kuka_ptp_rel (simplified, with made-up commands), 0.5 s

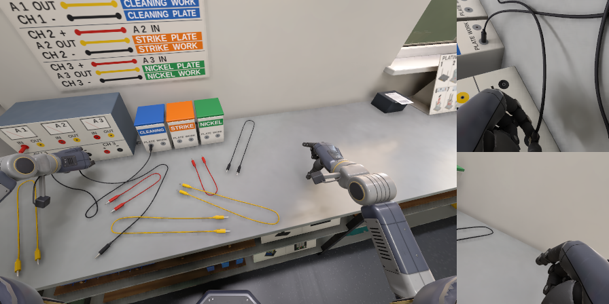R joints 85 36 -79 112 35 -48 12, 535 -275 108, 47 15 -87, 88 0 48, 72, tips 15 -12 123, 16 105 124, 6 44 74, -10 40 66, -21 39 60. L joints 84 77 -95 74 89 -35 -91, 548 558 65, 50 59 -63, -56 78 28, 1, tips 18 -35 106, 19 -57 108, 7 -45 63, -10 -43 57, -22 -41 51. Torso joints 501. Base. Head 0 46. Camera 113 1 583, 70 0 -72, 0 -100 0

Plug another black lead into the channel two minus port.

R: PTP_REL {A1 0.06, A2 -0.04, A3 -0.04, A4 0.01, A5 0.00, A6 0.03, A7 -0.04}
R: GRIP(71.3)
L: PTP_REL {A1 -5.62, A2 -3.22, A3 8.58, A4 -14.10, A5 16.05, A6 -14.65, A7 -35.43}
L: GRIP(0.0)
L: SET_thumb({thumb_x -0.5, thumb_y 1.0, thumb_z 0.5})
L: SET_middle({middle_x 0.0, middle_y 1.2, middle_z 3.4})
L: SET_ring({ring_x 0.0, ring_y 1.1, ring_z 1.8})
L: SET_little({little_x 0.3, little_y 0.4, little_z 1.0})
